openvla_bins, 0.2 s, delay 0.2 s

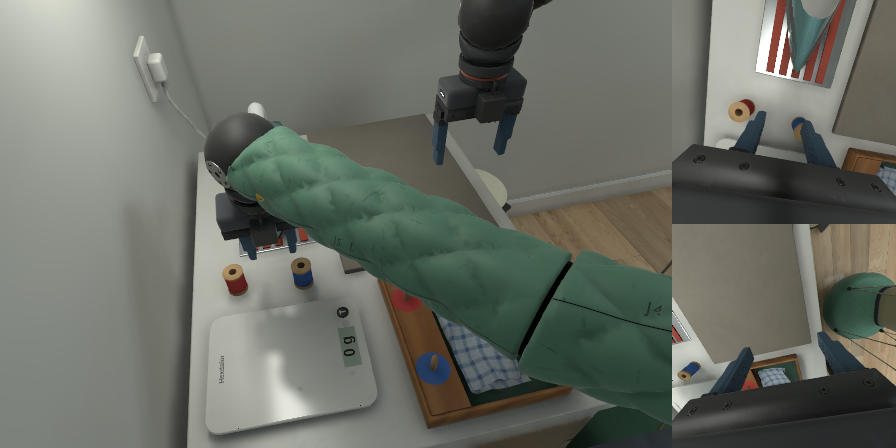R 209 -115 684, 7 70 71, 98 -18 8, 90. L -97 35 664, 2 55 83, 98 -17 9, 49. Base. Camera 566, -6 -70 -71

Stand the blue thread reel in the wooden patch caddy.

128 128 128 128 128 128 208 138 129 126 128 128 128 115 128 128 128
